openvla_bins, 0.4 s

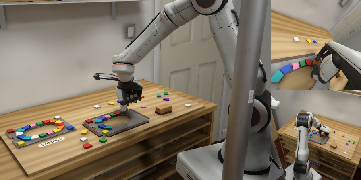R -47 100 1284, 2 94 33, 12 -33 94, 7, tips 25 48 154, 25 87 156, 9 63 89, -14 61 79, -31 59 72. Base. Camera 550, -1 -94 -33

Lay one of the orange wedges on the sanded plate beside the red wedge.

128 130 128 127 129 130 0 128 128 128 128 128 128 128 128 128 128 128 128 128 128 128 128 128 128
